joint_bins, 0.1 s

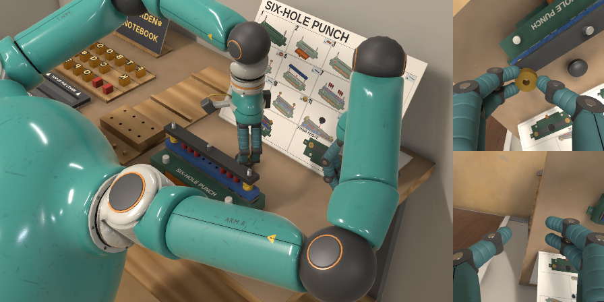R joints 150 112 -91 111 -66 112 109, 381 -413 213, 0 0 -100, -25 97 0, 40, tips 0 -29 146, 12 28 146, -12 28 146. L joints 147 18 -80 80 -64 89 147, 377 -170 145, 0 1 -100, 59 81 1, 18, tips 0 18 145, 12 -18 146, -12 -18 146. Torso joints 348. Base. Camera -308 -796 909, 55 54 -64, 71 -71 1

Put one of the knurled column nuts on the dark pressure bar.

128 128 128 128 128 128 128 82 128 128 128 128 128 128 128 128 128 127 127 127 128 127 126 128 7 128 128 128 128 128 128 128 128 128 128 128 128 128
